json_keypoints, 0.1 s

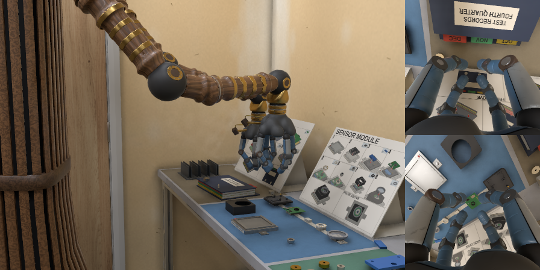R 720 -88 159, -1 1 -100, 92 39 0, 40, tips 0 -30 179, 30 0 179, 0 29 178, -30 0 179. L 704 214 98, 0 0 -100, -95 30 0, 33, tips 0 26 179, 26 0 179, 0 -26 179, -26 0 179. Base. Camera 419 -1686 525, 3 99 -16, 100 -3 0
{"right": {"points": [720.6, -89.9, 279.1, 692.3, -100.1, 159.1, 747.0, -76.6, 159.0], "thumb": [0.0, -30.0, 179.1], "index": [30.1, -0.1, 178.7], "middle": [0.0, 29.2, 178.4], "ring": [-29.7, 0.0, 179.1]}, "left": {"points": [704.8, 213.2, 217.9, 679.2, 221.9, 98.0, 729.8, 205.7, 97.8], "thumb": [0.0, 26.2, 178.7], "index": [25.9, -0.1, 178.6], "middle": [0.1, -26.4, 178.6], "ring": [-26.2, -0.1, 178.9]}, "base": [0.0, 0.0, 0.000]}

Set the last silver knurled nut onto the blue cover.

{"right": {"points": [720.6, -89.6, 279.1, 692.1, -100.1, 159.2, 747.3, -76.4, 159.1], "thumb": [0.0, -29.9, 179.2], "index": [30.5, -0.1, 179.0], "middle": [0.0, 29.5, 178.6], "ring": [-29.3, 0.0, 179.1]}, "left": {"points": [706.1, 210.6, 217.7, 680.0, 219.2, 97.9, 731.3, 203.1, 97.6], "thumb": [0.0, 27.3, 178.7], "index": [27.0, -0.1, 178.6], "middle": [-0.6, -26.7, 179.1], "ring": [-27.3, -0.1, 178.9]}}
